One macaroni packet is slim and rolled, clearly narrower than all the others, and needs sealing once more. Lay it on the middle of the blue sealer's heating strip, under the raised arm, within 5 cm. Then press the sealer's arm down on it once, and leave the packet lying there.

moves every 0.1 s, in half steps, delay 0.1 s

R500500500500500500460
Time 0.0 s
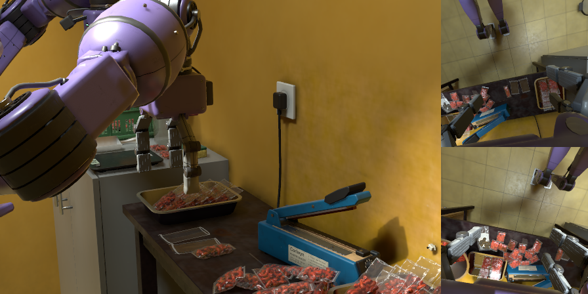C514 R481573492500600500461500592128e451540419 L441553596500600500461500592128e383520650

R501504511500500500460
R501510527500500500460
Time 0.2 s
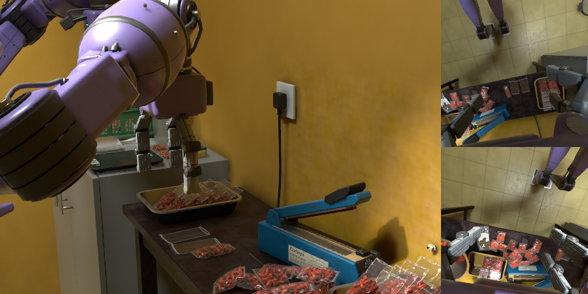C514 R481574494500600500461500592128e451540420 L441553596500600500461500592128e383520650

R504516550500498498500
R505524571500498498460
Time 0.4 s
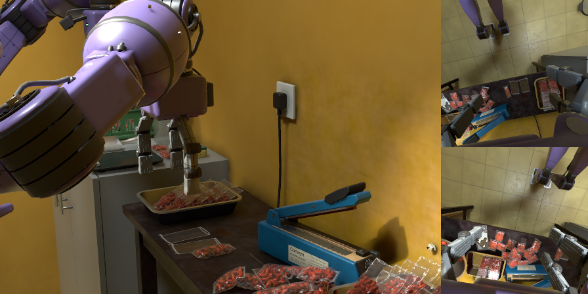C514 R481575498501600500460500592112e455540423 L441553596500600500461500592128e383520650

R508530584500498498460
R508532593503498497460
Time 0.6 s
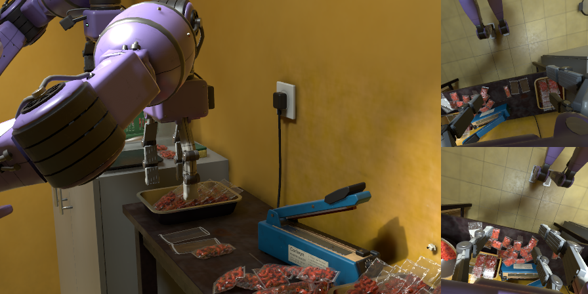C514 R482579510501600500460501591088e461539429 L441553596500600500461500592128e383520650

R507532597503498497462
R507532597503496497500e550492572
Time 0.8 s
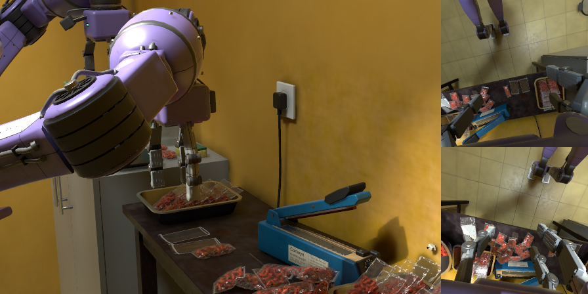C514 R482582518502600501459500591069e467539437 L441553596500600500461500592128e383520650

R509534597
R508532599503498497500
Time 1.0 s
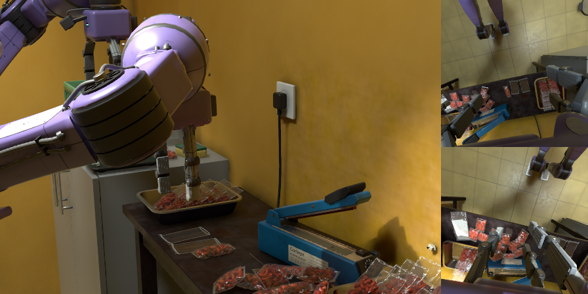C514 R483586529503600501458500591050e472538446 L441553596500600500461500592128e383520650

R506534598503498497500
R509532597503498497500
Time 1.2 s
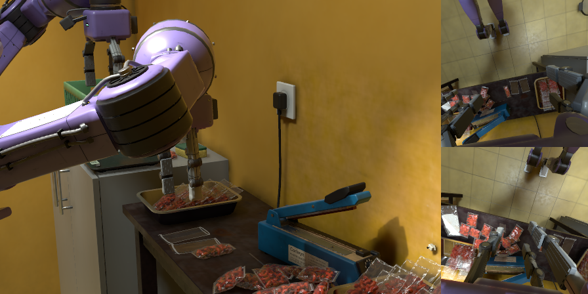C514 R484590540504600501457500590050e477539456 L441553596500600500461500592128e383520650

R509532595503498497500e530504586
R509532597503496497500e525506589
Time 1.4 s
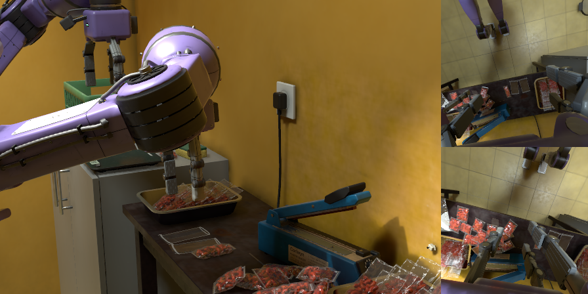C514 R484593551505600502457500590050e481539466 L441553596500600500461500592128e383520650

R507536595e521510590
R508542593503498497500
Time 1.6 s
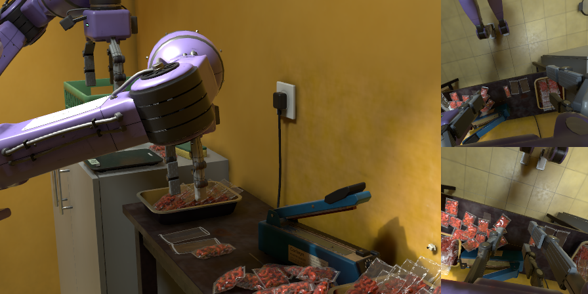C514 R485597562505600502455501589050e483541476 L441553596500600500461500592128e383520650

R509548587
R509556581503498497500
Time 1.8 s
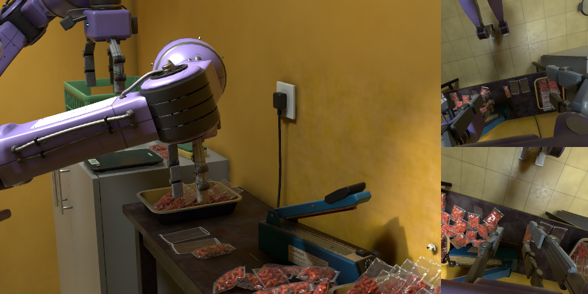C514 R486603571506600503455501589050e485543486 L441553596500600500461500592128e383520650

R507566572
R507574564
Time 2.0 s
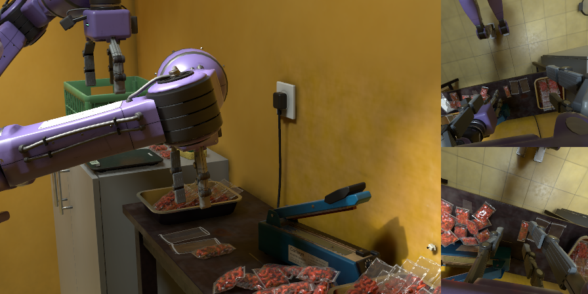C514 R486612581507600503454501589050e486547494 L441553596500600500461500592128e383520650

R506574551e502534548
R504570540e501532537
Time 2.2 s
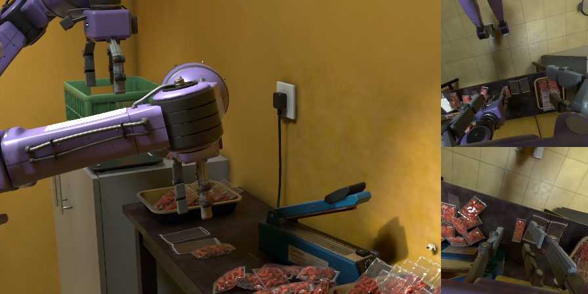C514 R487618586507600503454501589050e486551500 L441553596500600500461500592128e383520650

R503558528e500526523
R504540516502500499500e501522513
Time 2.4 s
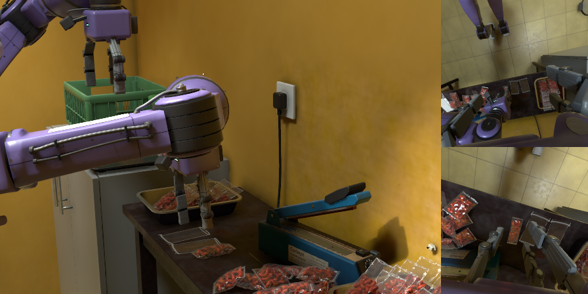C514 R487625589507600503454501589050e486554503 L441553596500600500461500592128e383520650

R504520507e501512504
R501508502
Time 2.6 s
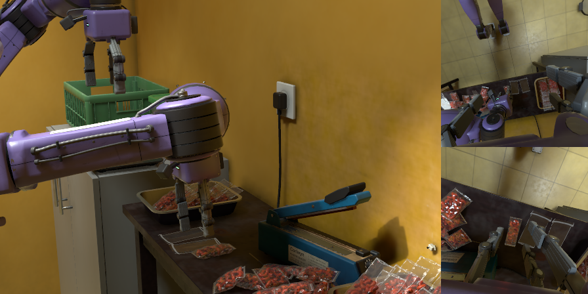C514 R487628590508600504454500589050e486556504 L441553596500600500461500592128e383520650

hold
hold
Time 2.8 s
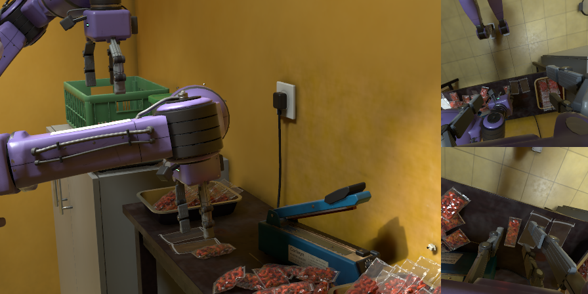C514 R487628590508600504454500589050e486556504 L441553596500600500461500592128e383520650

R500500500
hold
R500510500
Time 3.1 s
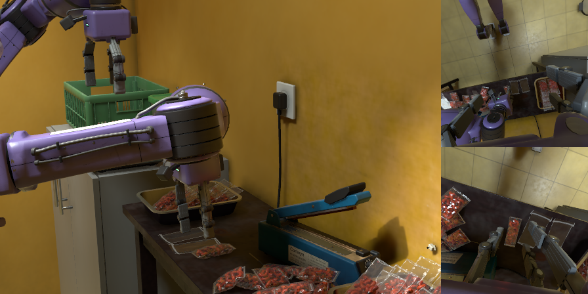C514 R487628590508600504454500589050e486556504 L441553596500600500461500592128e383520650

R500524500
R502536499
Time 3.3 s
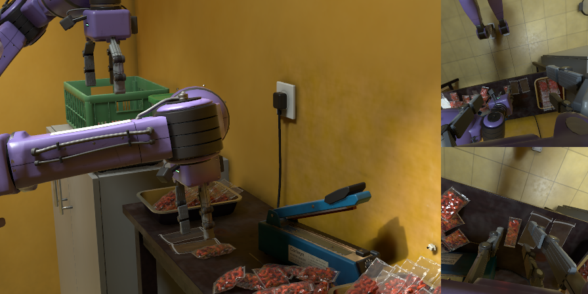C514 R487630590508600504454500589050e486557504 L441553596500600500461500592128e383520650

R504544499500498500500
R502542499
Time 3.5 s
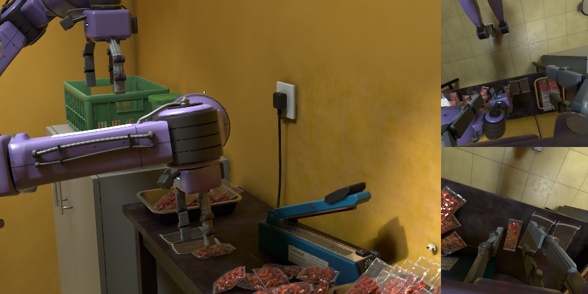C514 R488635590508600504454500589050e486560504 L441553596500600500461500592128e383520650

R502532500
R500520500
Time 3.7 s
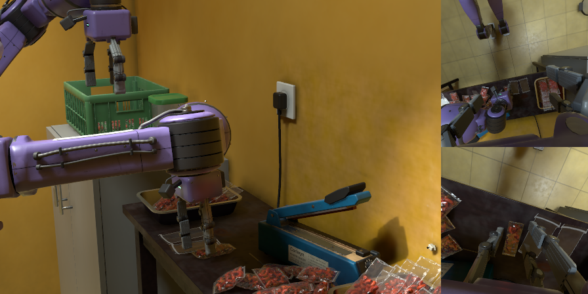C514 R488639590508600504454500589050e486562505 L441553596500600500461500592128e383520650

hold
R500500500
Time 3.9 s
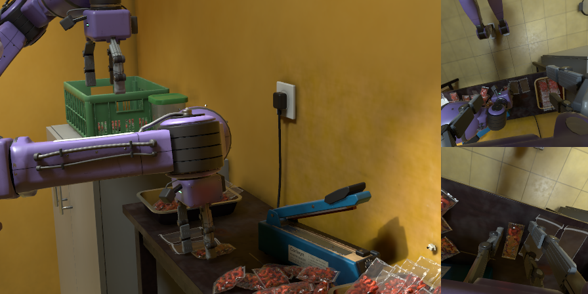C514 R488640590508600504454500589050e486563505 L441553596500600500461500592128e383520650

R500498500500500500465
R500500500
hold
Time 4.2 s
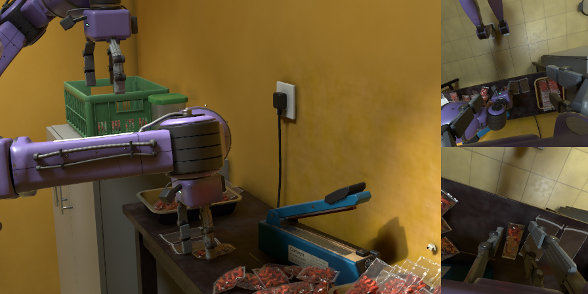C514 R488640590508600504454500589050e486563505 L441553596500600500461500592128e383520650

hold
hold
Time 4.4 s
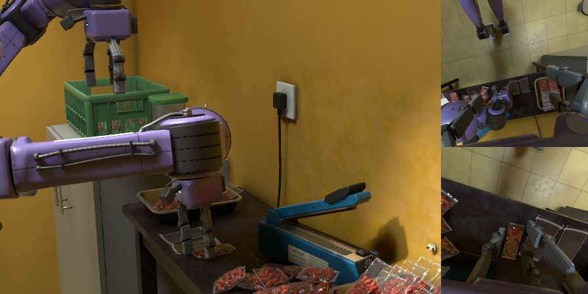C514 R488640590508600504454500589024e486563505 L441553596500600500461500592128e383520650

hold
hold
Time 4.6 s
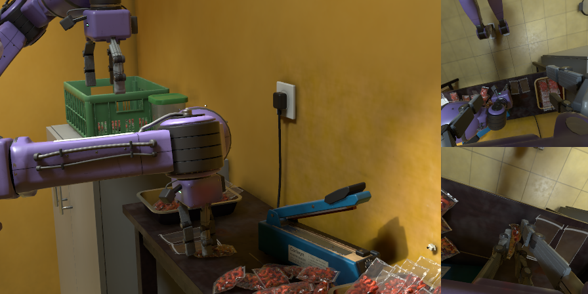C514 R488640590508600504454500589015e486563505 L441553596500600500461500592128e383520650

hold
hold
hold
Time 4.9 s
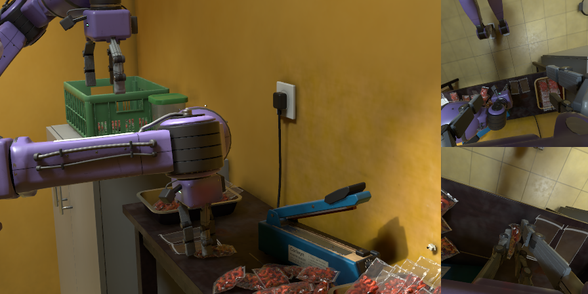C514 R488640590508600504454500589015e486563505 L441553596500600500461500592128e383520650

R503482497
R506462493500498498500e500476490
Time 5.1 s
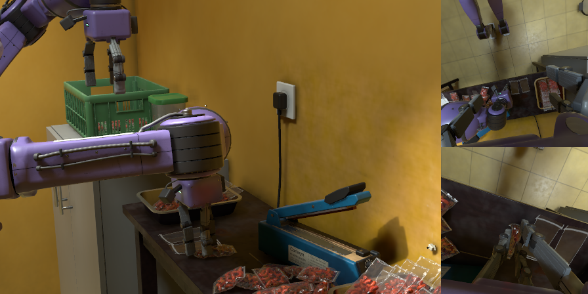C514 R488637590508600504453500588015e486562504 L441553596500600500461500592128e383521650

R511440488503496497500e500460475
R517428480503494497500
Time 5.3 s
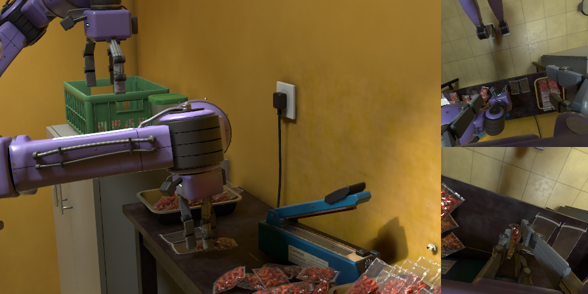C514 R489632588509599505452500588015e486558502 L441553596500600500461500592128e383520650

R530428464506492493500
R542442449506488491500
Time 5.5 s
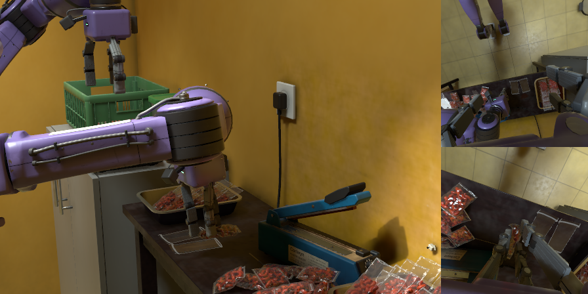C514 R493622583512599508449499586015e487554496 L441553596500600500461500592128e383520650

R553458435509484488500
R561474429510482486500e495488404
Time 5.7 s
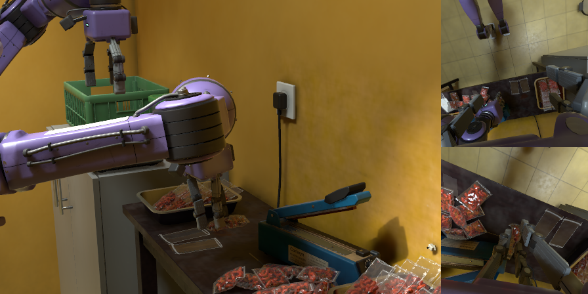C514 R500618576516598513443498582015e487552486 L441553596500600500461500592128e383520650

R564486425510482486500e489492402
R564490425509482488500e485496405
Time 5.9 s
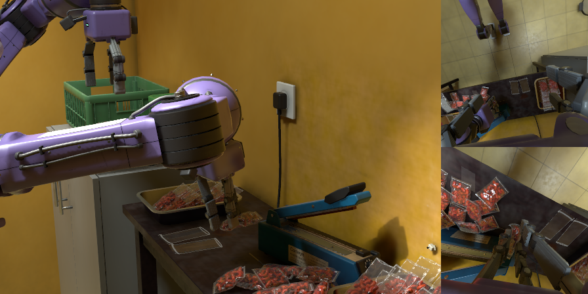C514 R507617568520596518437499578015e486551475 L441553596500600500461500592128e383521650

R562498427509484490500
R559506430507486489500
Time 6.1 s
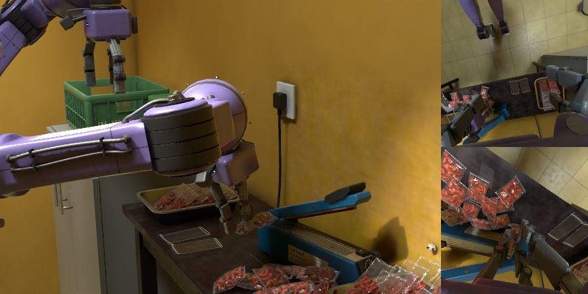C514 R512617562522595522433498575015e484552465 L441553596500600500461500592128e383520650

R555510437507488489500
R551510447504490491500
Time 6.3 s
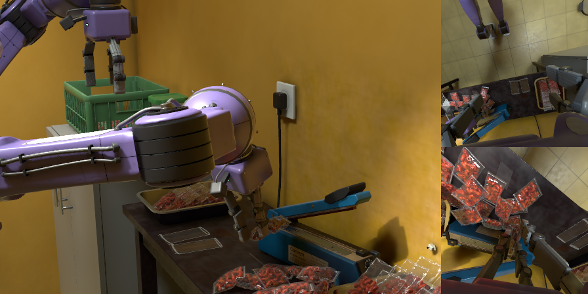C514 R518618555525593526430499571015e482553457 L441553596500600500461500592128e383520650

R537508460503494495500
R523504475503496497500
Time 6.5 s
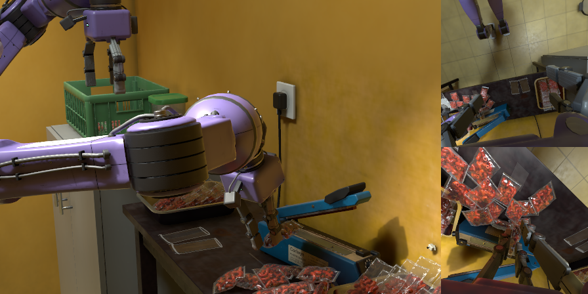C514 R523619550526593528428500569015e480554453 L441553596500600500461500592128e383520650

R511502488
hold
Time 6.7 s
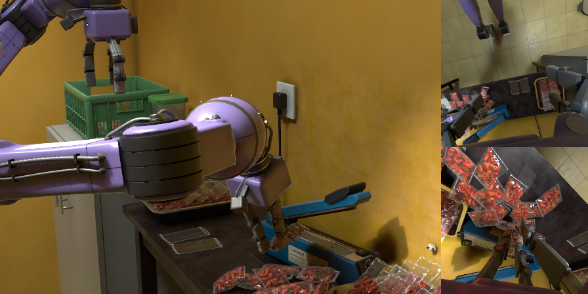C514 R524619548527592529427500568015e480554452 L441553596500600500461500592128e383520650

hold
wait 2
R513504507
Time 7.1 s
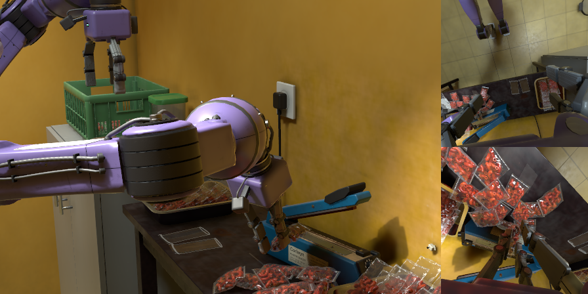C514 R524619548527592528427500568015e480554452 L441553596500600500461500592128e383520650

R525506517e509500521
R533508523e512502528
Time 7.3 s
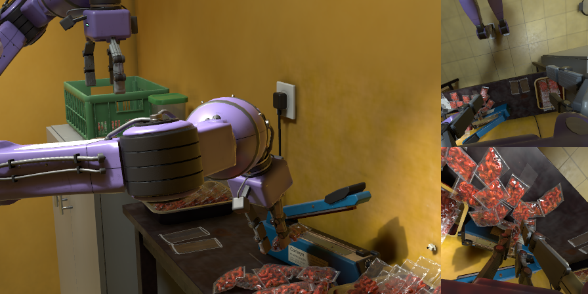C514 R526619549527592528427500568015e481554454 L441553596500600500461500592128e383520650

R539508526e514506534
R537508526
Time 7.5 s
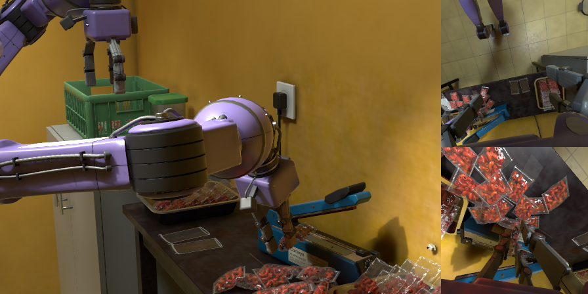C514 R530620552526592528427500568015e482555458 L441553596500600500461500592128e383520650

R535506523
R530508520
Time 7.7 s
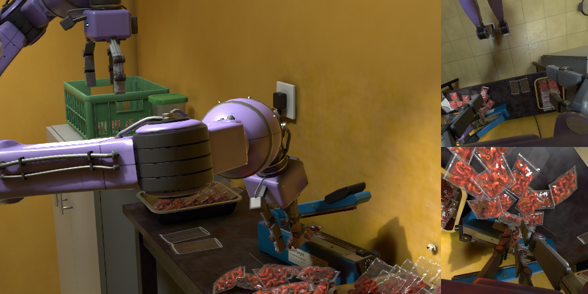C514 R535621556526592528427500568015e484556462 L441553596500600500461500592128e383520650

R525508517
R521506514
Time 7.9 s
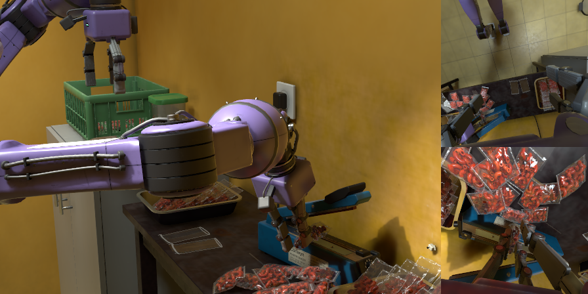C514 R537622557526592528427500568015e485557465 L441553596500600500461500592128e383520650

R516504510500500498529
R509502506
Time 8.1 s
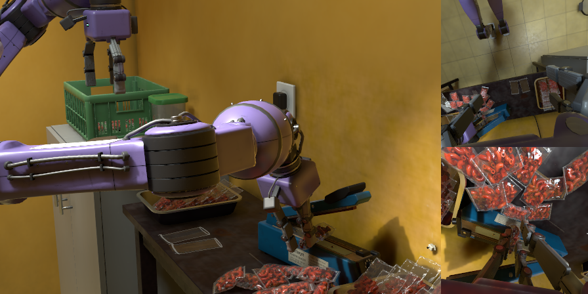C514 R540623559526592528427500568015e485558467 L441553596500600500461500592128e383520650

hold
hold
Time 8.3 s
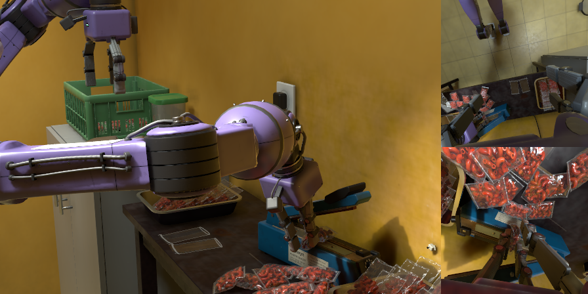C514 R540623559527592528427500568034e485558467 L441553596500600500461500592128e383520650

hold
hold
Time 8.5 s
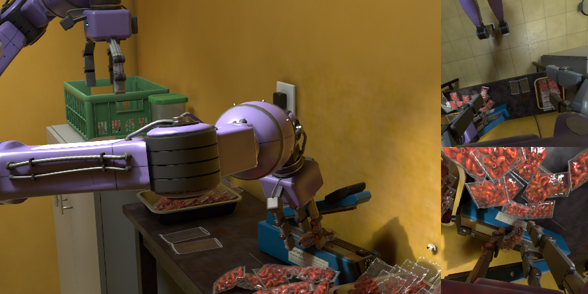C514 R540623559527592528427500568044e485558467 L441553596500600500461500592128e383520650

hold
hold
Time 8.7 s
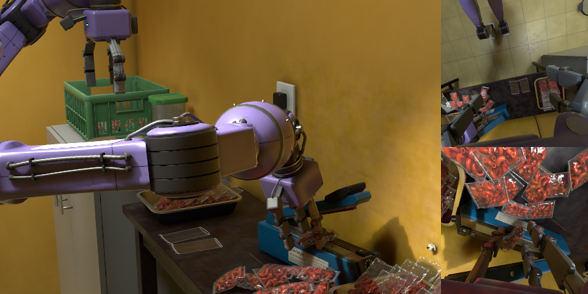C514 R540623559527592528427500568044e485558467 L441553596500600500461500592128e383520650

R494488492
R485472484
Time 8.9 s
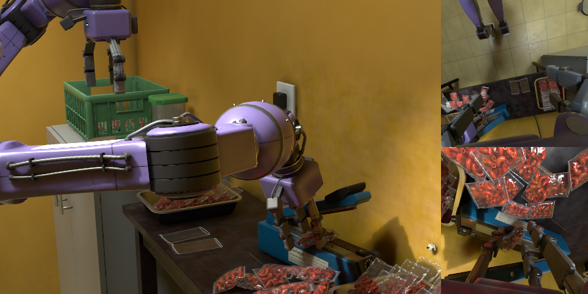C514 R540622558527592528427500568044e485558466 L441553596500600500461500592128e383520650

R483456477
R483446471
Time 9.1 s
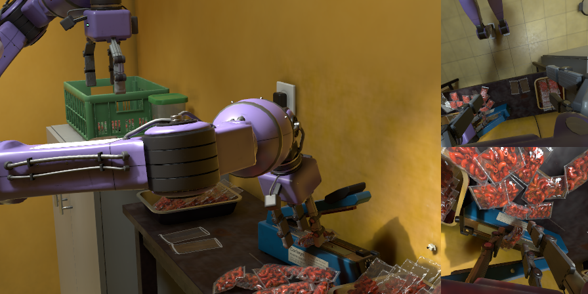C514 R538619557527592528427500568044e484556463 L441553596500600500461500592128e383520650

R493434463e486468466
R504422458e481462468
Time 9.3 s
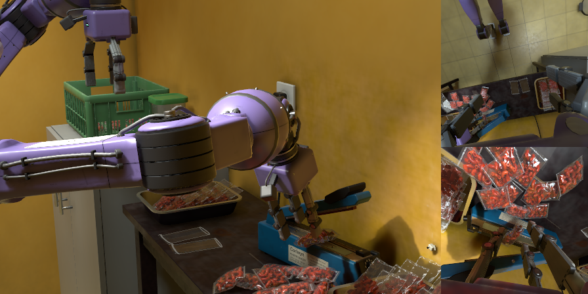C514 R537612553527592529427500568044e482552459 L441553596500600500461500592128e383520650

R511414457
R514416462500500502466
